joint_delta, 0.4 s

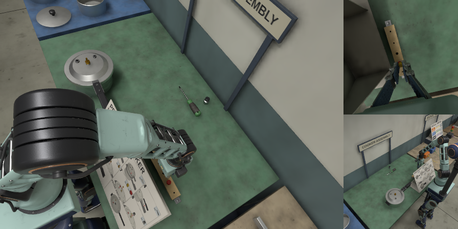R joints 38 30 24 121 -21 33 -89, 421 -126 957, 0 0 -100, 100 -1 0, 12. Torso joints 442. Base. Camera 246 -271 1767, 32 39 -86, 86 -49 10

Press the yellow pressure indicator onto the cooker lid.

R368456526515529529643488 B500500500
